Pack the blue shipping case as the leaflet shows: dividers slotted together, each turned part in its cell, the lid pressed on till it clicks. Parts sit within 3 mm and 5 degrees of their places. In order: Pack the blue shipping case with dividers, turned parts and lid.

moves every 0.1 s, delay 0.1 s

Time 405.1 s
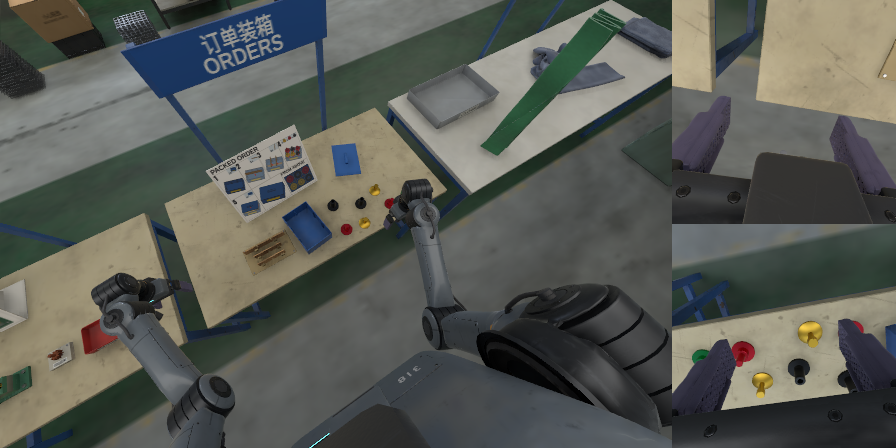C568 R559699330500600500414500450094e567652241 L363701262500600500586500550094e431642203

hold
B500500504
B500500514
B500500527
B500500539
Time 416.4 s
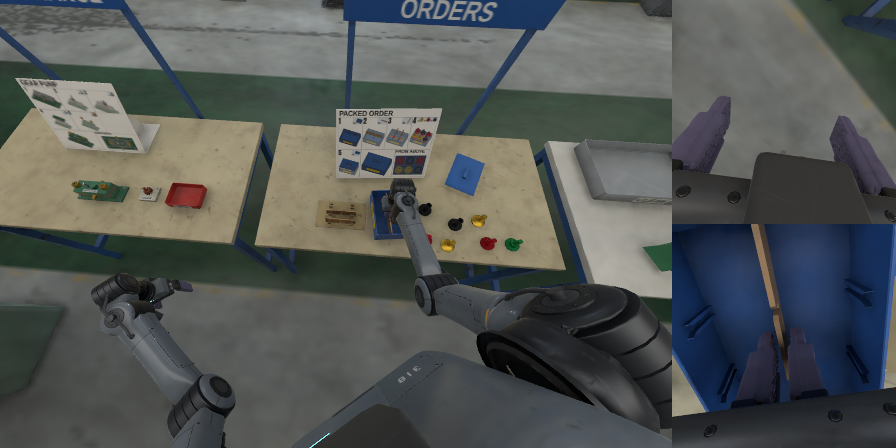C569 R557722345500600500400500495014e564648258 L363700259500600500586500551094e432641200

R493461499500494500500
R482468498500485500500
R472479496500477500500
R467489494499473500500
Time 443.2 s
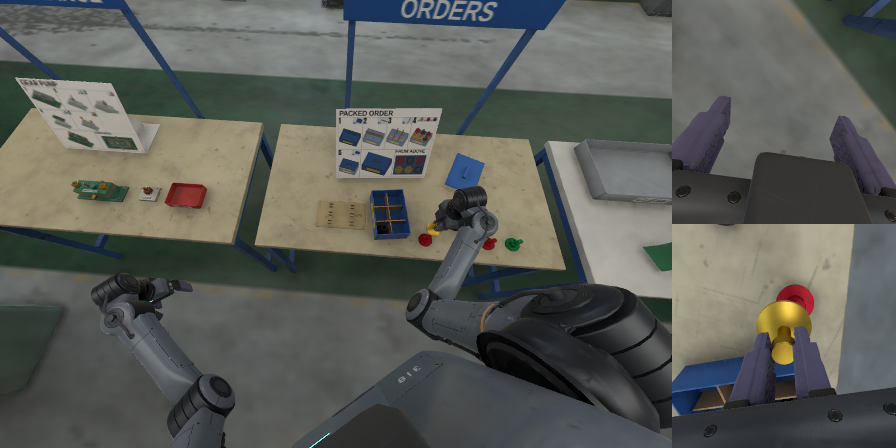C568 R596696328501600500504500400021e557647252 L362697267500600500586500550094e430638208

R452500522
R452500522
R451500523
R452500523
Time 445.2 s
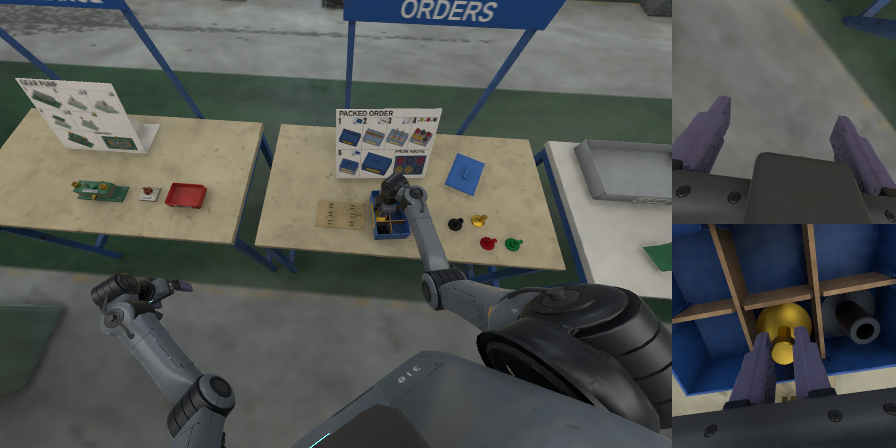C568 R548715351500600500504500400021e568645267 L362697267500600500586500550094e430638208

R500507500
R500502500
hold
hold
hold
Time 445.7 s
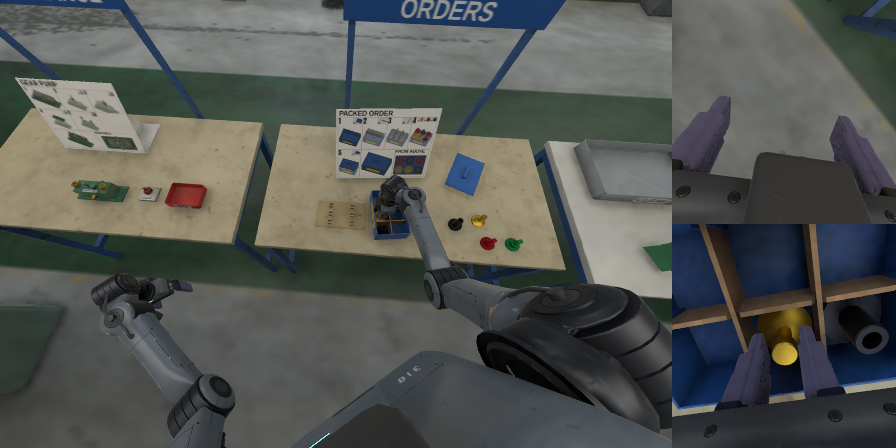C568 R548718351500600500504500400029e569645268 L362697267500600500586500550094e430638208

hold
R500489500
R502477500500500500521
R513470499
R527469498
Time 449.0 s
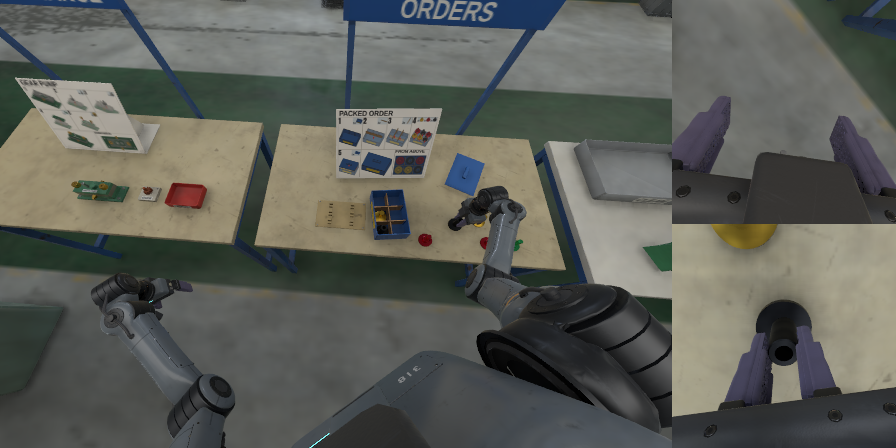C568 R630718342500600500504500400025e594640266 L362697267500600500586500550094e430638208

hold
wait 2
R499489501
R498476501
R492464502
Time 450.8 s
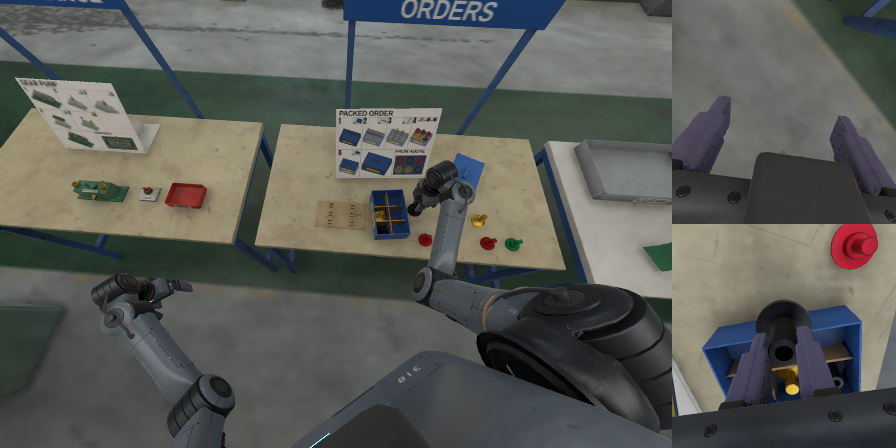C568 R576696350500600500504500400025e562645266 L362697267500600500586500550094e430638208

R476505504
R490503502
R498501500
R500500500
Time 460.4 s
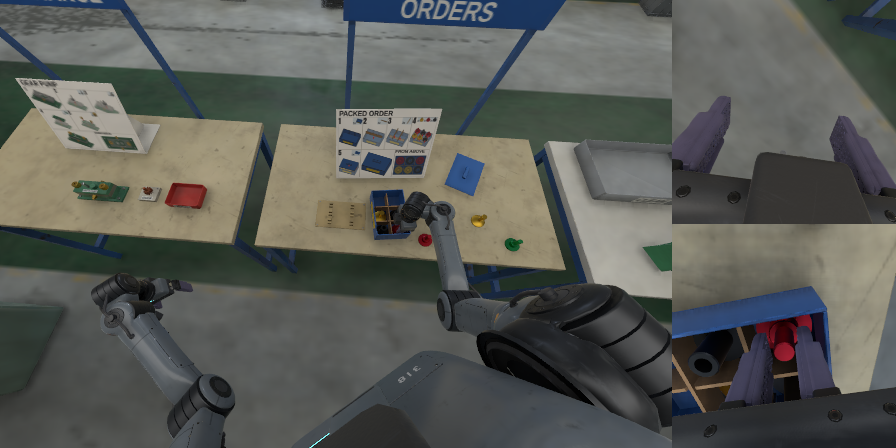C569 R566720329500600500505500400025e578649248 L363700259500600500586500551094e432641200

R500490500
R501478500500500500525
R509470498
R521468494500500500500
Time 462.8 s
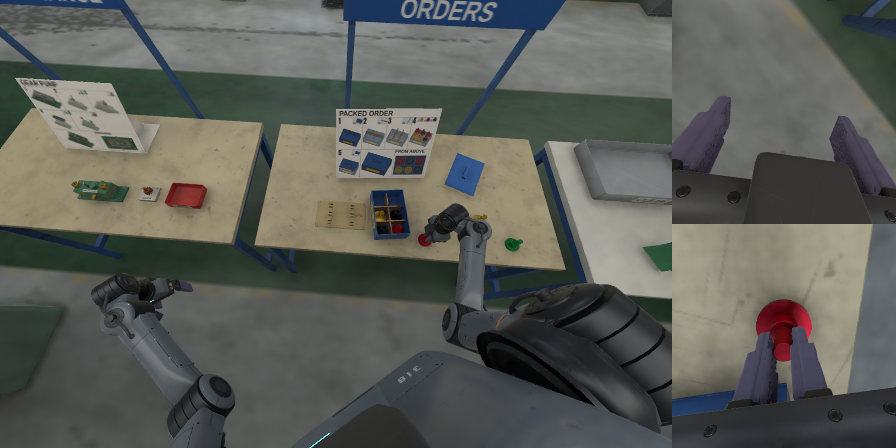C569 R595721318501600500505500400017e580650238 L363700259500600500586500551094e432641200

hold
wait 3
R500489500
R499476502
R495465507
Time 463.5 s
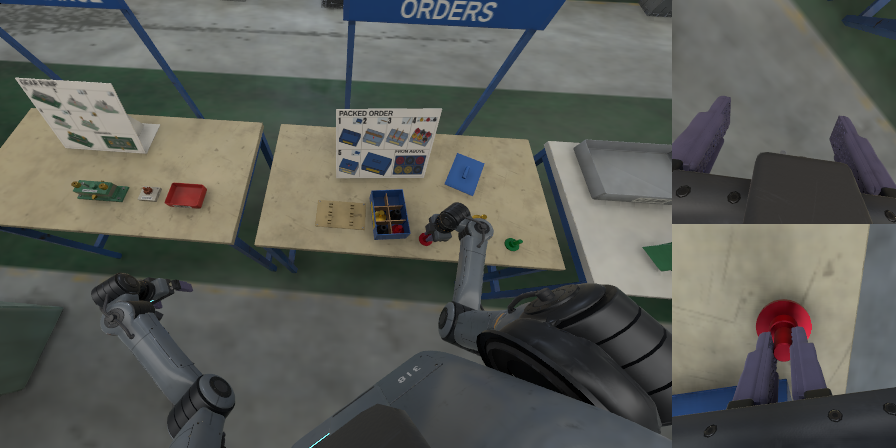C569 R595718319500600500505500400017e578650239 L363700259500600500586500551094e432641200

R491458513
R483462524
R476472534
R473483540
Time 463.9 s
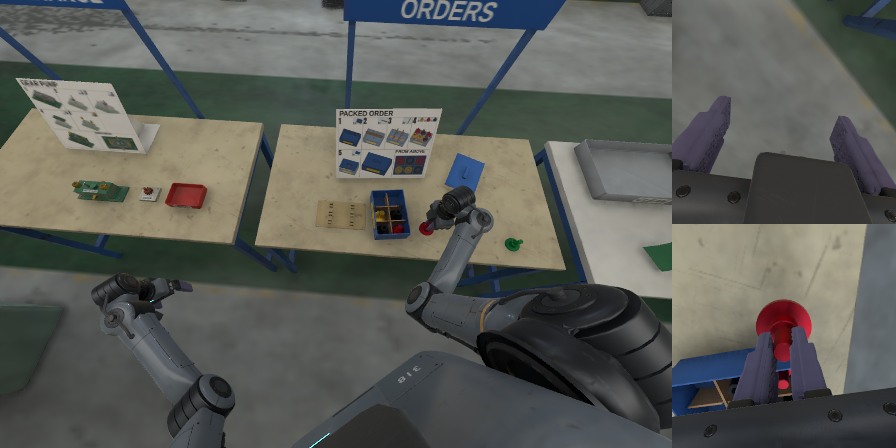C569 R589702327500600500505500400017e559649250 L363700259500600500586500551094e432641200

R471493543
R470498544
R469499544501500501500
R470500544
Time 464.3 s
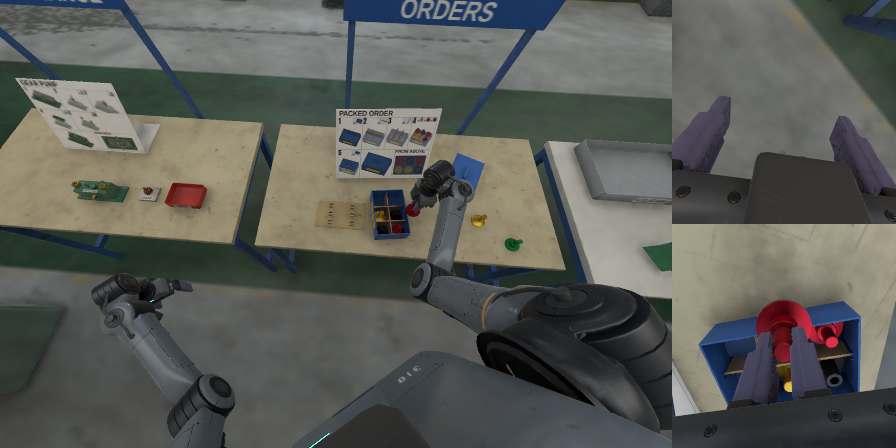C569 R576699346501600499505499400017e562647263 L363700259500600500586500551094e432641200

R471502541
R478504531
R486505520
R494504509
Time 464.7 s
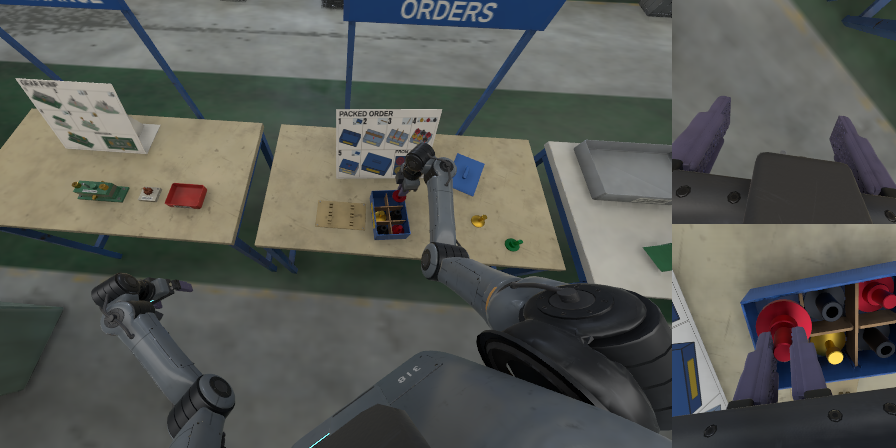C569 R565700361500600500505500400017e569642276 L363700259500600500586500551094e432641200

R498501503
hold
hold
R499509500
R500519500
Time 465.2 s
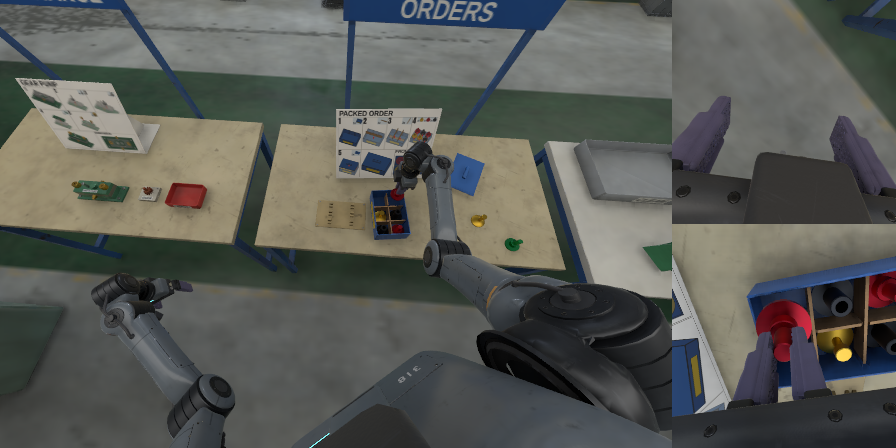C569 R564701363500600500505500400017e570641278 L363700259500600500586500551094e432641200

R501525499
R501527499
R499526500
R499523500500500500510
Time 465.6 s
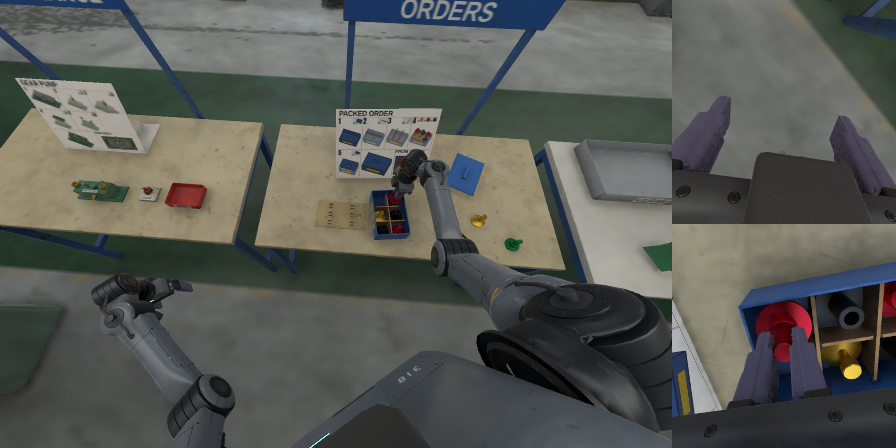C569 R564711362500600500505500400017e576640279 L363700259500600500586500551094e432641200

R500518501500500500508
R500513500
R500506500
hold
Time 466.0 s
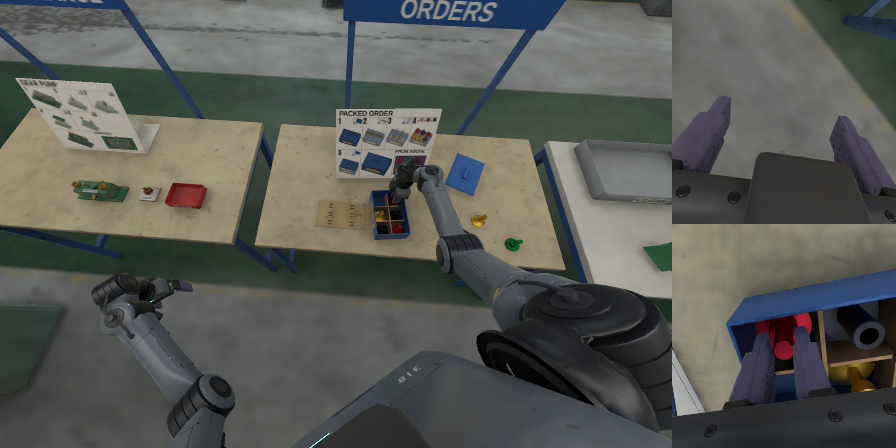C569 R564720363500600500505500400025e578638281 L363700259500600500586500551094e432641200

hold
hold
hold
R500489500
R502477500500500500525
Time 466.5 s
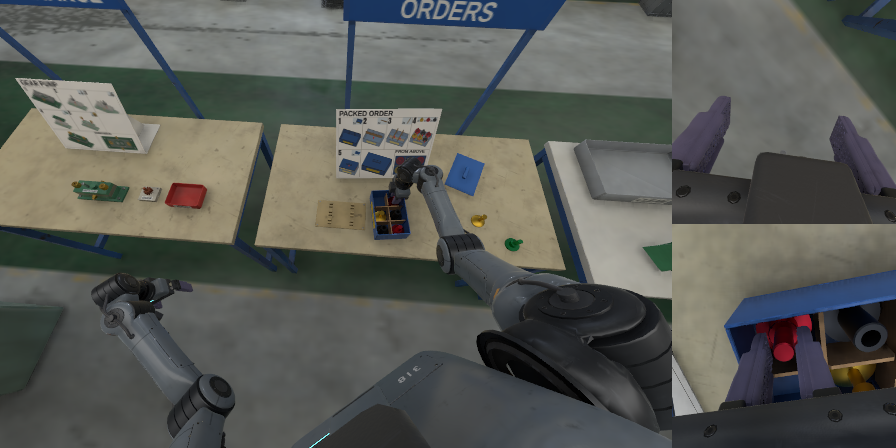C569 R564720362500600500505500400025e578639281 L363700259500600500586500551094e432641200

R513470497
R527469494
R542478490
R550490488
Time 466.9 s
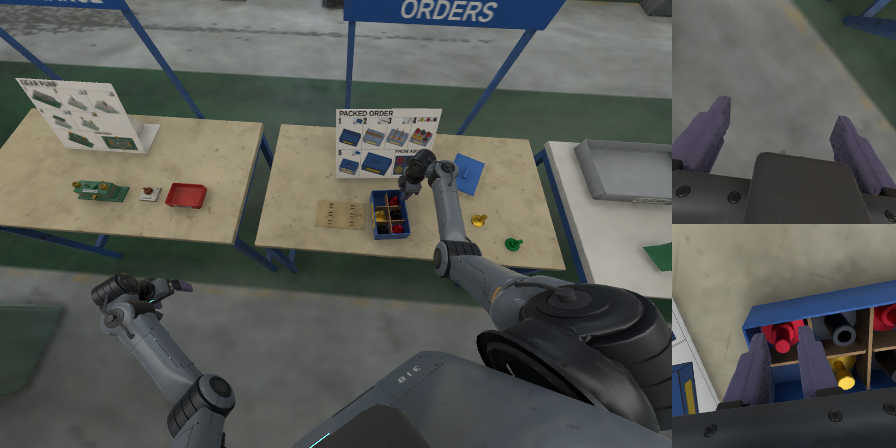C569 R570708361500600500505500400027e576641278 L363700259500600500586500551094e432641200

R553497487
R553499489
R553500488
R553500488
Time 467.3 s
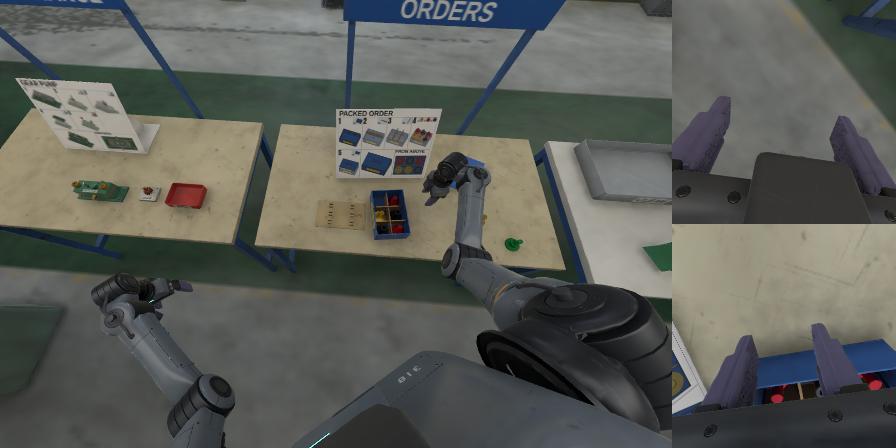C569 R596705356500600500505500400050e582641275 L363700259500600500586500551094e432641200

R553500488
R553499489
R553499488
R552500488
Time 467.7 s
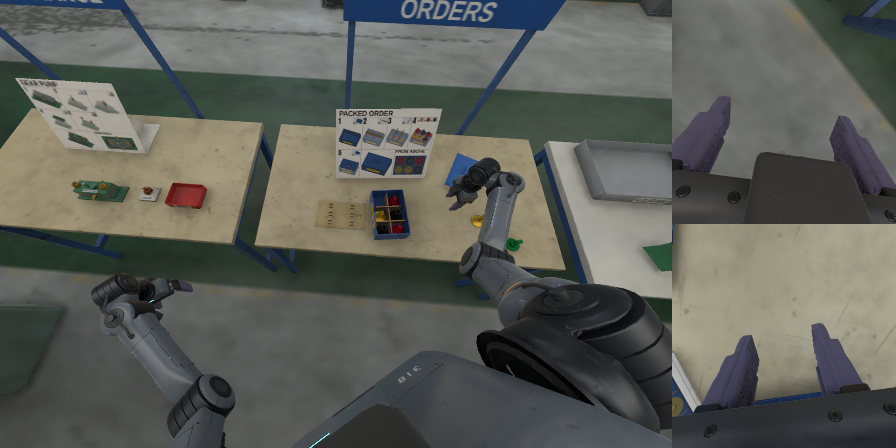C569 R617705351500600500505500400050e593639274 L363700259500600500586500551094e432641200

R553500488
R553500488
R551501489
R548502490
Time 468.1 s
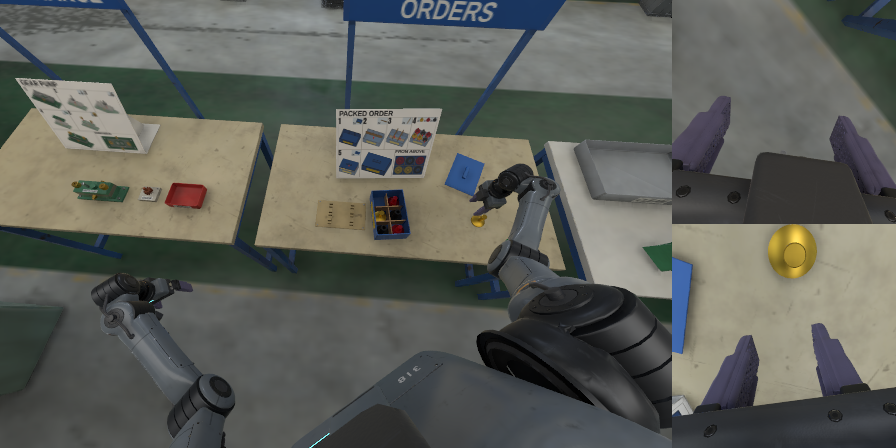C569 R640705346500600500505500400050e607633273 L363700259500600500586500551094e432641200

R536505492
R522508495
R510506497
R503502499
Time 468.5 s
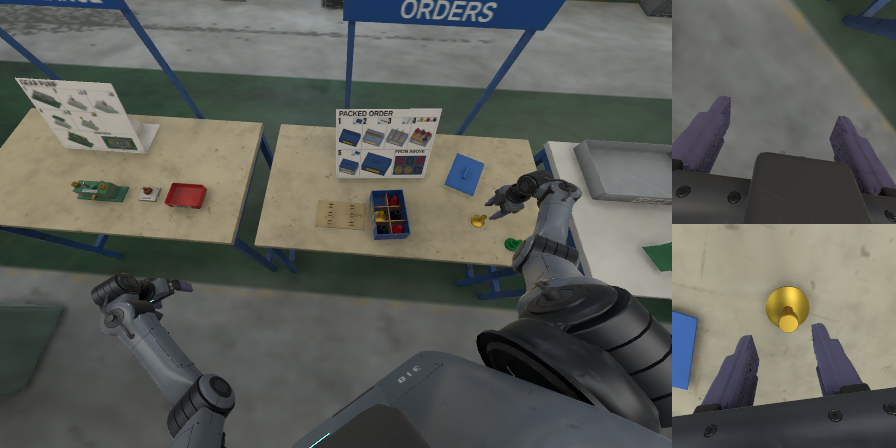C569 R657708342500600500505500400050e617625274 L363700259500600500586500551094e432641200

hold
hold
hold
hold
R499508499
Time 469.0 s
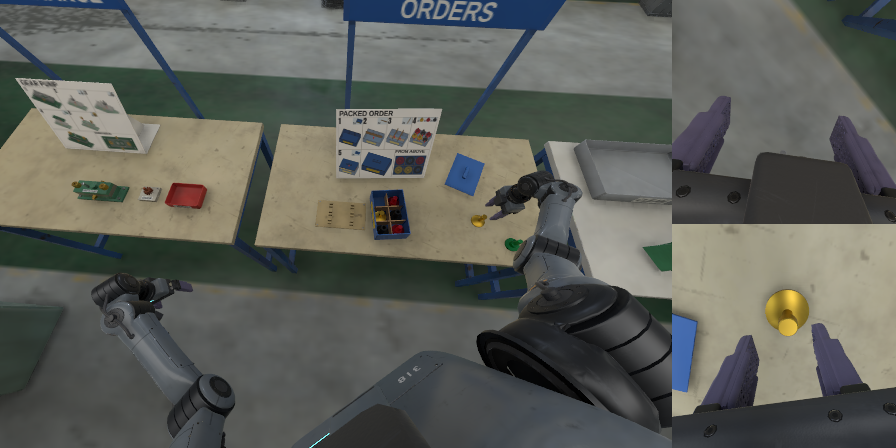C569 R657708342500600500505500400050e618625274 L363700259500600500586500551094e432641200

R498517497
R498523497
R499524499500500500460
R500519500501500500460e497500505
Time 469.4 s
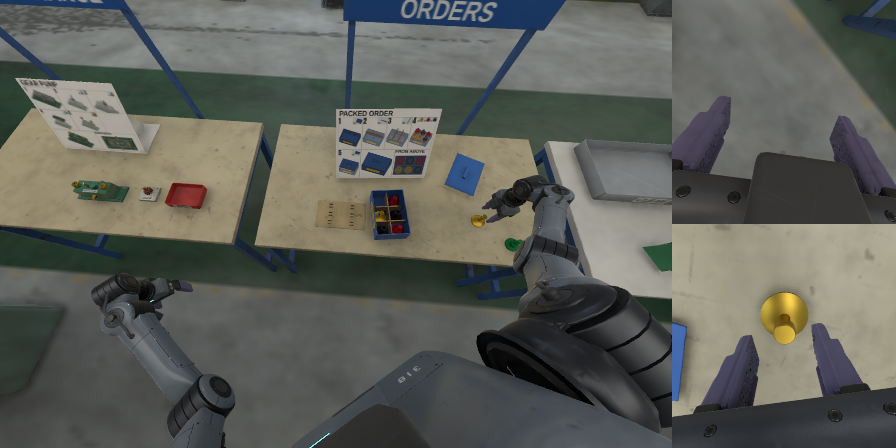C569 R657715341500600500505500400050e617625275 L363700259500600500586500551094e432641200

R501513500501500500460
R500508499
R500502501500500499500
R500500500500500499462
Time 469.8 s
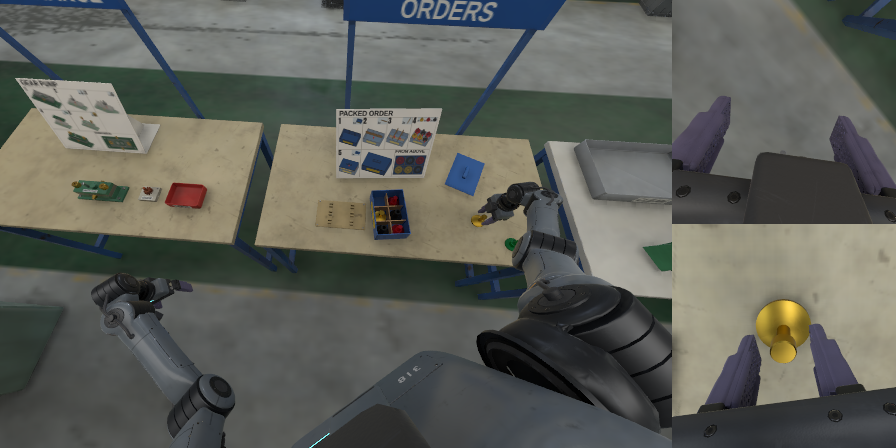C569 R657721341500600500505500400038e617624277 L363700259500600500586500551094e432641200

hold
hold
hold
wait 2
R500490501
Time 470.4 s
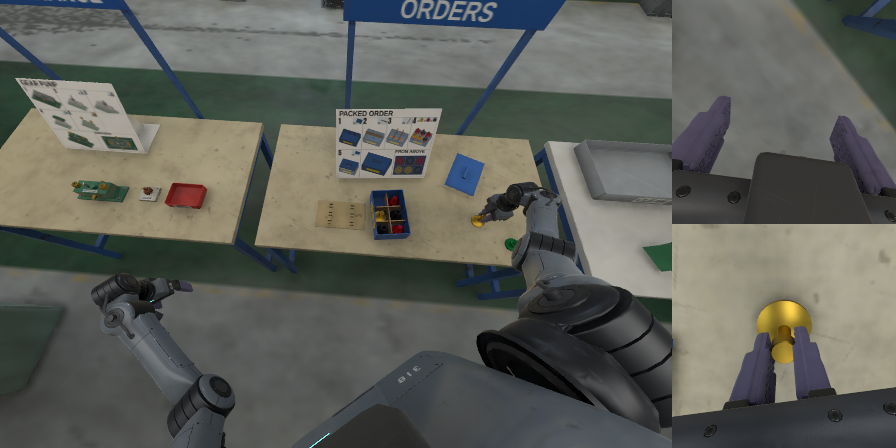C569 R657721341500600500505500400021e617624276 L363700259500600500586500551094e432641200

R498477501
R493465502
R485458503499500501500
R472462505e479515501
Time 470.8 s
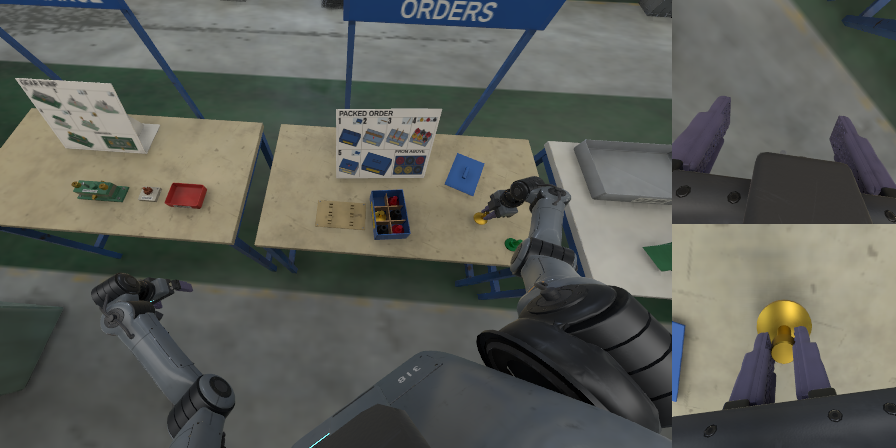C569 R655712341501600501505501400021e616627273 L363700259500600500586500551094e432641200

R461471508e463521507
R453485509e452523507
R449494510e452520505
R447498510500500500500
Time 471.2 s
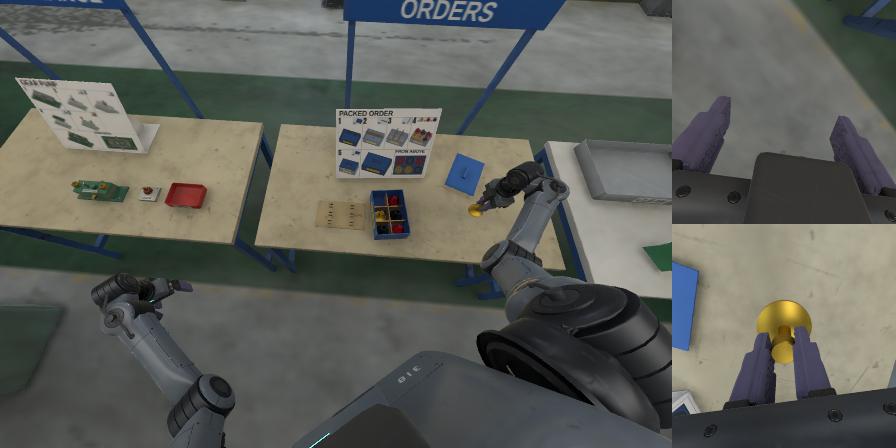C569 R640699344500600500505500400021e601635274 L363700259500600500586500551094e432641200

R448499510
R448500510
R447500511
R448500511
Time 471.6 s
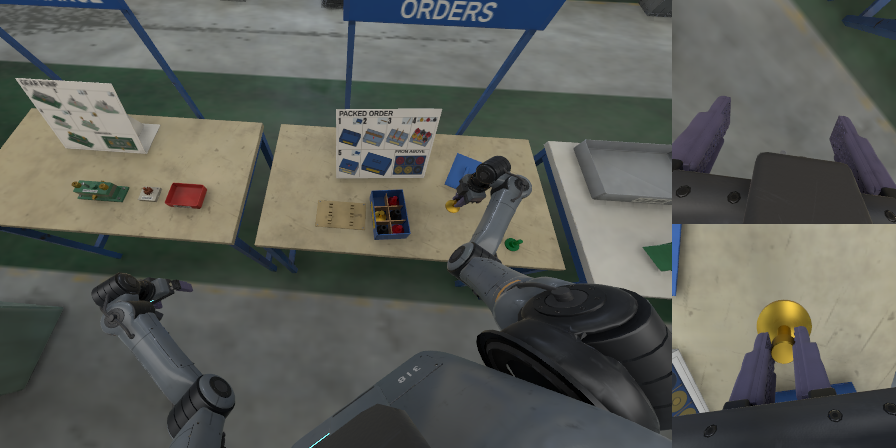C569 R616699348501600500505500400021e585641274 L363700259500600500586500551094e432641200

R448500511
R448500510
R448500510
R449500510
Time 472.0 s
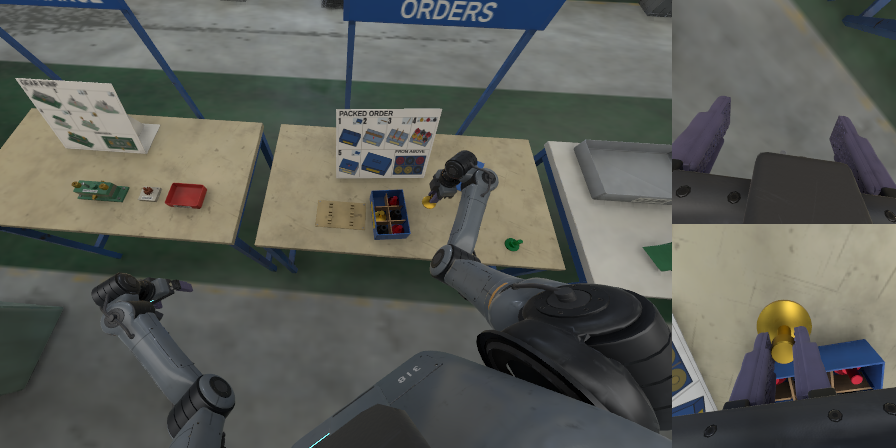C569 R593699353501600500505500400021e574643274 L363700259500600500586500551094e432641200

R449500510
R449500510
R448500510
R449501510
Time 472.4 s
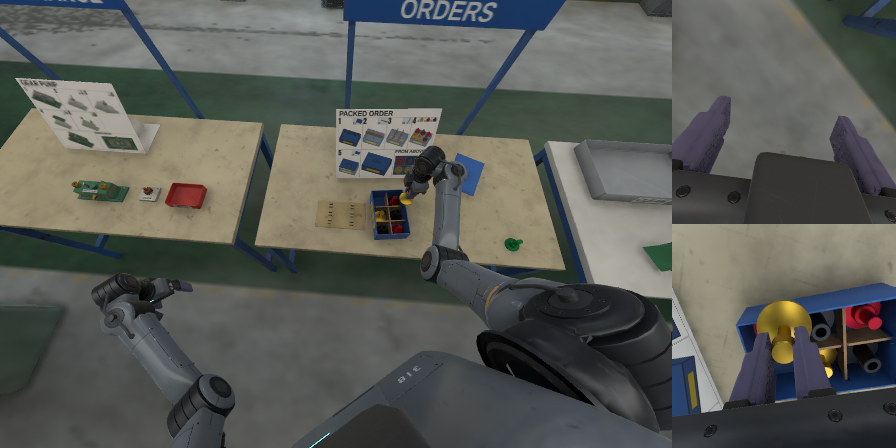C569 R573699357501600500505500400021e568643274 L363700259500600500586500551094e432641200

R454502510
R465504507
R478505504
R490503502
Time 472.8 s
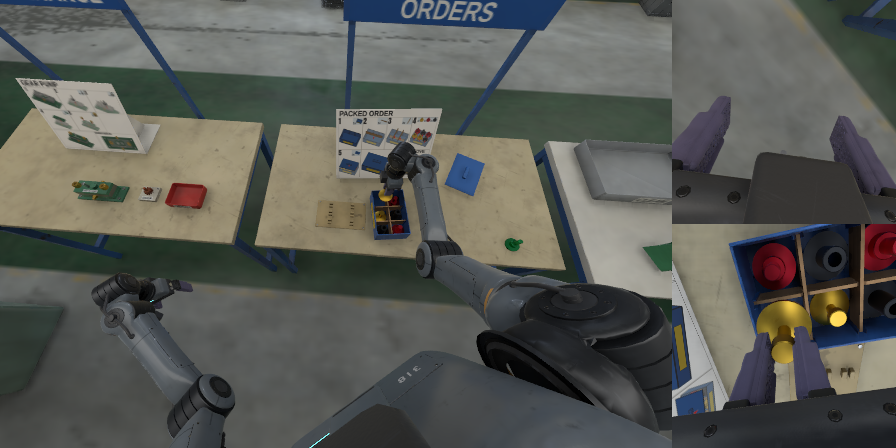C569 R550700361501600500505500400021e565641278 L363700259500600500586500551094e432641200

hold
R500499501
R500500500
R500502500
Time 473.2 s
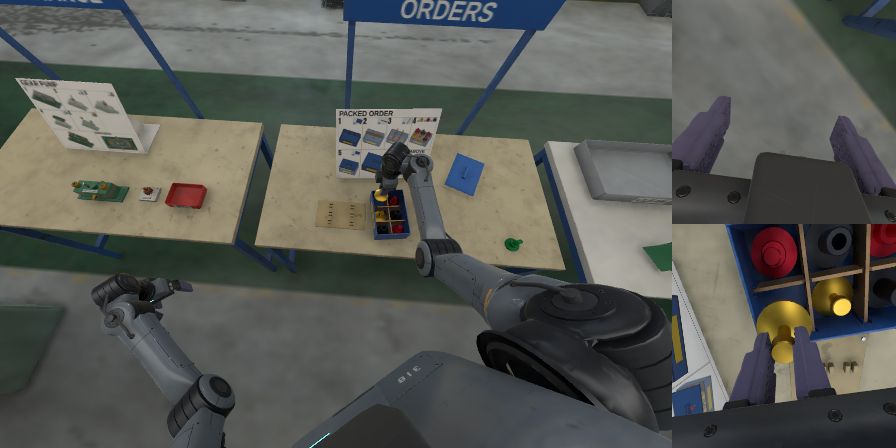C569 R547701362500600500505500400021e565640279 L363700259500600500586500551094e432641200

R500509500
R500518500
R500525500
R500527500
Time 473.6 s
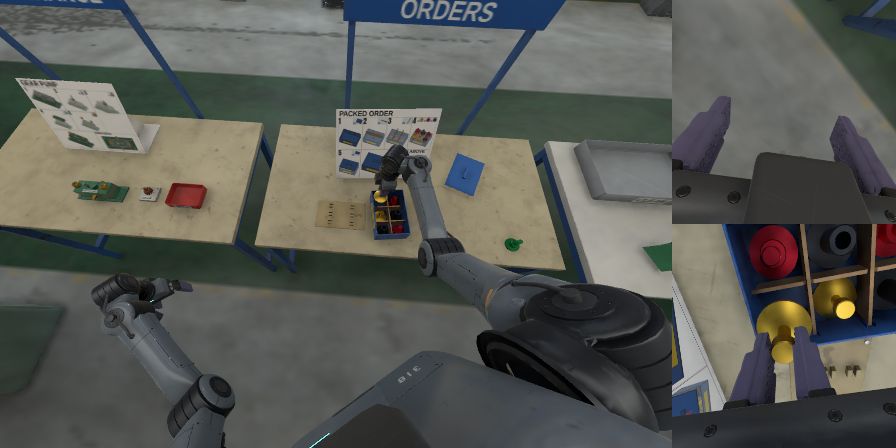C569 R547705362500600500505500400021e567640280 L363700259500600500586500551094e432641200

R500526500
R500523500500500500510
R500518500500500500508
R500513500
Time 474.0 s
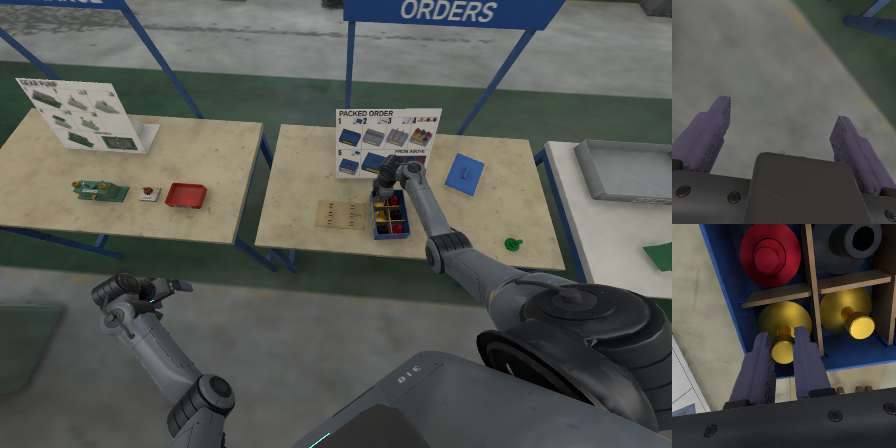C569 R547717362500600500505500400021e571638282 L363700259500600500586500551094e432641200

R500506500
hold
hold
hold
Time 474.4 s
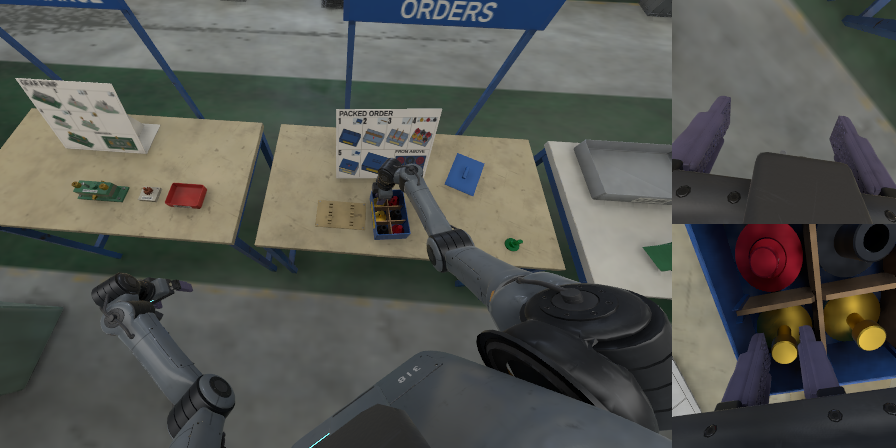C569 R547720362500600500505500400029e572638283 L363700259500600500586500551094e432641200

hold
R500494500 L500490500
R500486500 L500481500
R499479500 L500479500
R499476500 L500482500
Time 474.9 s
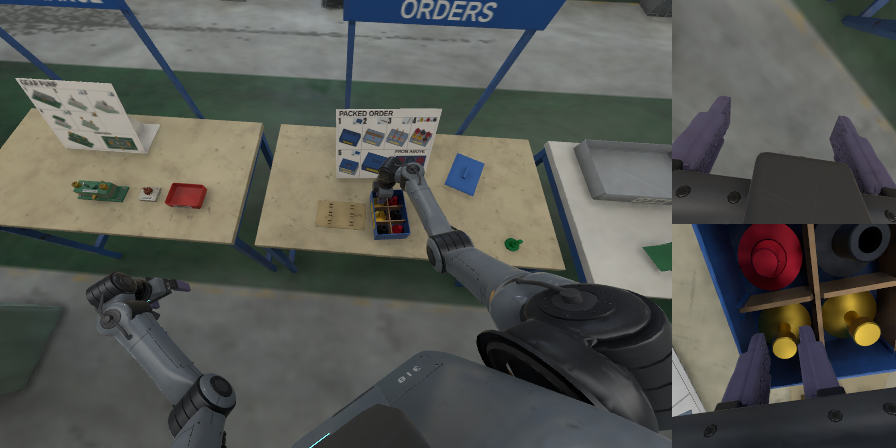C569 R547718362500600500505500400029e572638282 L363697259500600500586500551094e432641201

R500480500 L500489500
R501486500
R501493500
R500498500
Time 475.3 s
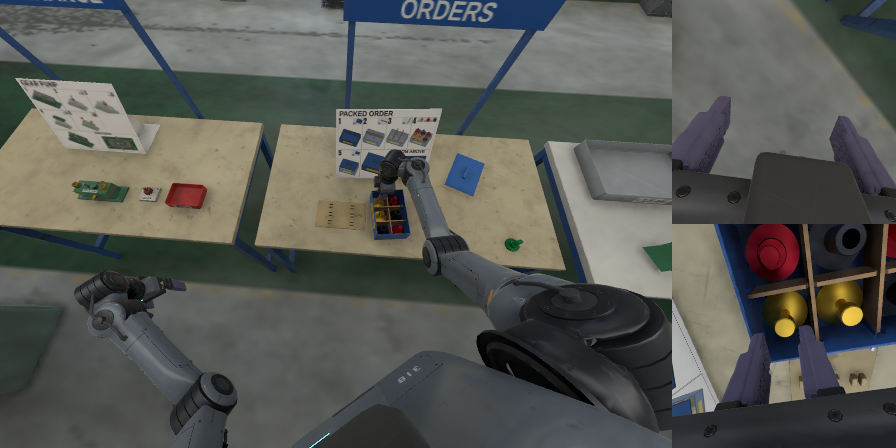C569 R547708362500600500505500400029e569640280 L363690259500600500586500551094e433641201

hold
hold
hold
B496497504
B489492512
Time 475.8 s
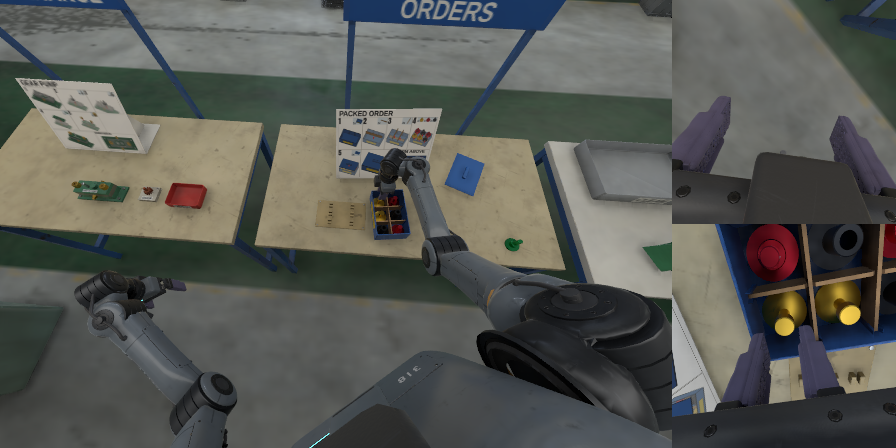C569 R547708362500600500505500400029e569640281 L363691259500600500586500551094e433641201

B481487521
B474482529
B468476536
B463471543
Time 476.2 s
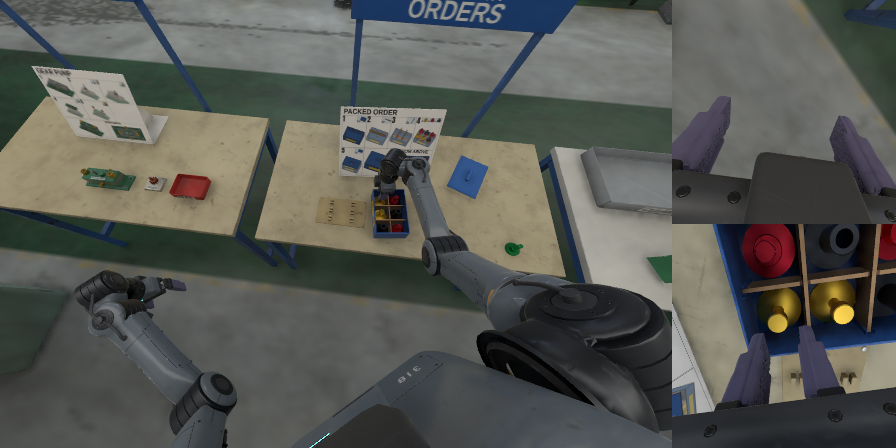C569 R549710362500600500506500400029e571641281 L366692258500600500585500552094e436643201

B458468549
B454465554
B450462557
B448459560
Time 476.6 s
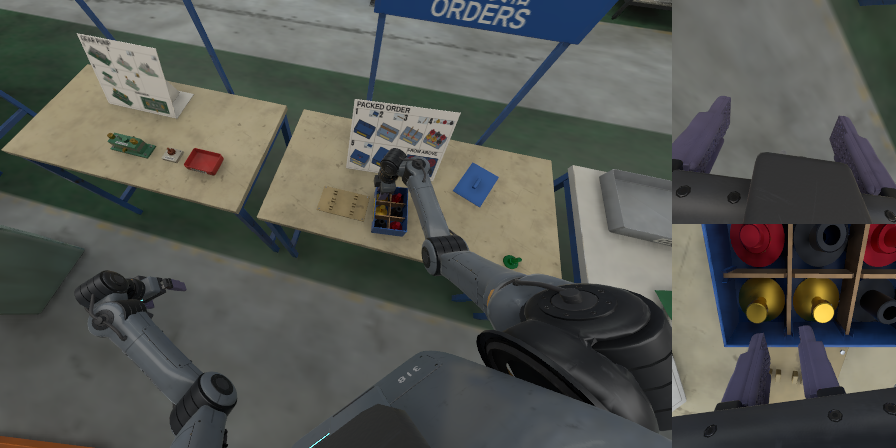C569 R544708365500600500506500400029e568639284 L362690259500600500585500552094e433641203

B447458562
B448459562
B448460561
B450461558
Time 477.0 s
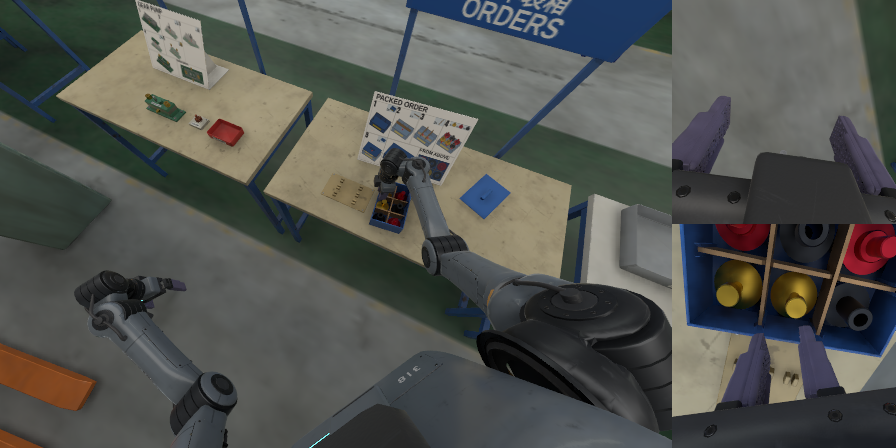C569 R548710360500600500507500400029e571641279 L365692253500600500585500553094e436643197

B453463555
B457467550
B461471545
B466475539
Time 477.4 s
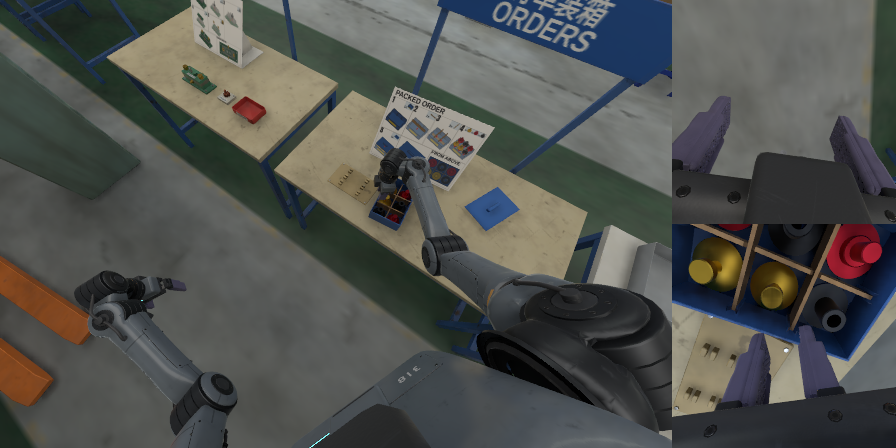C569 R548708367501600500505500400029e570640286 L364691264500600500586500551094e435641204

B473479531
B480485523
B487491515
B494496507
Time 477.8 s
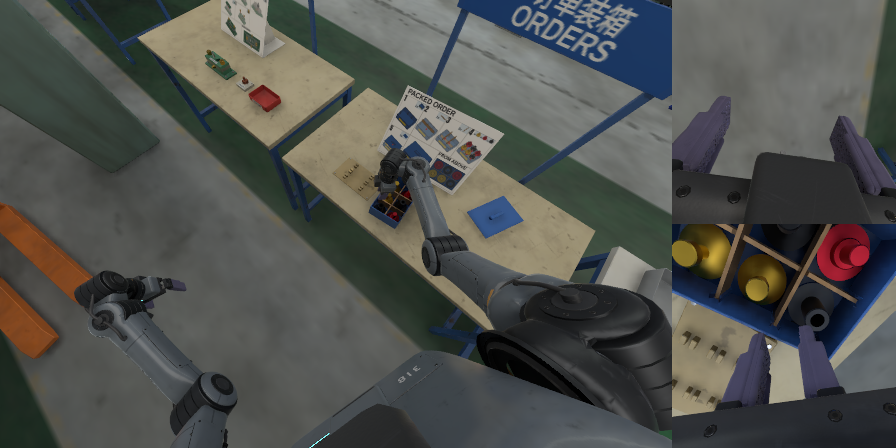C569 R549709365501600500506500400029e571641284 L366692261500600500586500552094e435642204

hold
hold
hold
hold
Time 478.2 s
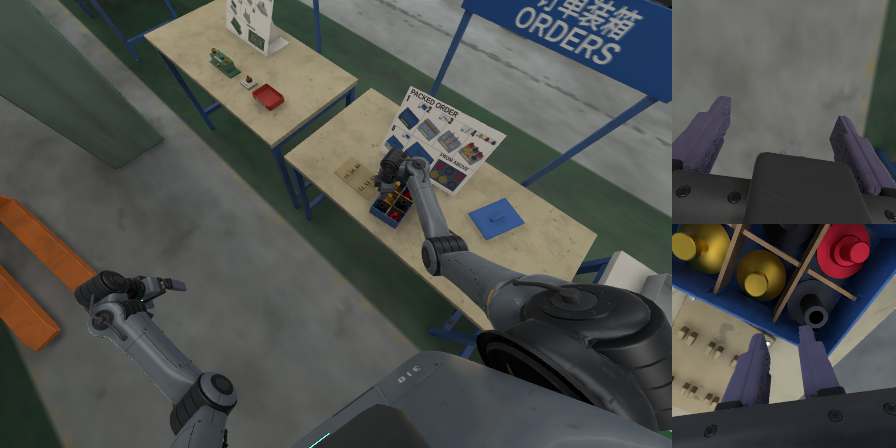C568 R543709364500600500505500400029e565640283 L359691262500600500586500551094e428642204

hold
hold
hold
L500502500
R500499500e497506499 L500506500e500506500
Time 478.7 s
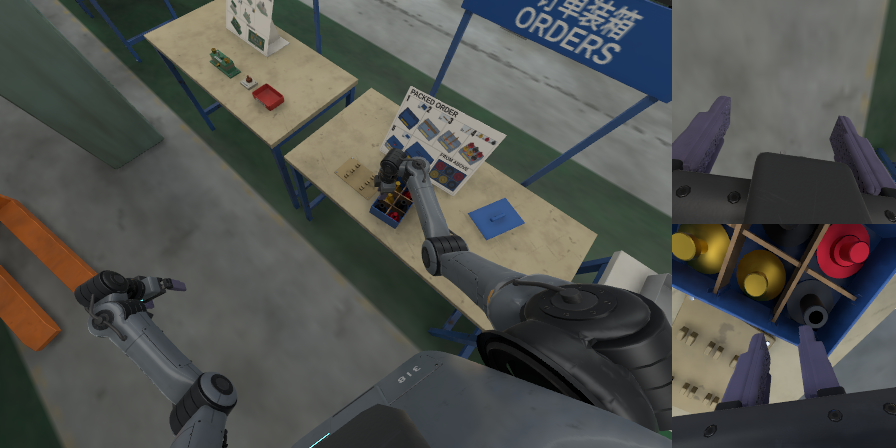C568 R544709364500600500505500400029e565640283 L359691262500600500586500551094e428642204

Re495511498 L500509500e500510500
Re493514498 L500511500e500513500
Re492514499 L500513500e500514500
Re490516499 L500515500e500516500
